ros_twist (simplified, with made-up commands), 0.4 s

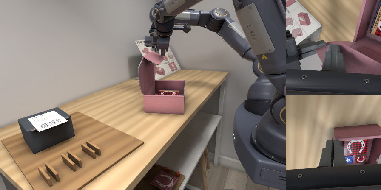R 565 -177 170, -2 19 -98, -98 -18 -1, 2. L 497 -101 215, 28 -63 -73, -12 73 -68, 0. Base. Camera 227 693 303, 42 -85 -33, -91 -42 -6

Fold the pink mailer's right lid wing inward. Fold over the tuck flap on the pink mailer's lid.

right_twist: {linear: {x: 0.000, y: 0.000, z: 0.000}, angular: {x: 0.00, y: 0.00, z: 0.00}}
right_gripper: {position: 0.000}
left_twist: {linear: {x: 0.056, y: 0.008, z: -0.050}, angular: {x: 0.00, y: 0.00, z: 0.00}}
left_gripper: {position: 0.000}
cmd_vel: {linear: {x: 0.000, y: 0.000}, angular: {z: 0.000}}
